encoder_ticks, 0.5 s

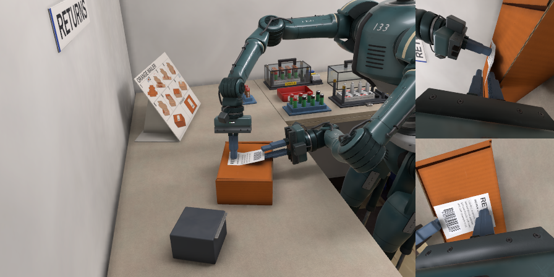R joints 94 3 -119 63 113 -55 -22, 544 30 97, 6 20 -98, 97 -26 0, 0. L joints 54 22 -110 110 -34 -103 15, 449 60 107, 99 7 -11, -11 3 -99, 15. Torso joints 447. Base. Camera 699 1131 681, -6 -90 -43, -99 11 -8
3118,2085,691,2769,3329,1423,1795,0,2662,2299,794,3303,1656,880,2223,15,447,0,0,2048

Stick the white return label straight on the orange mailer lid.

3132,2093,700,2785,3326,1413,1804,0,2663,2299,794,3305,1656,879,2222,15,447,0,0,2048
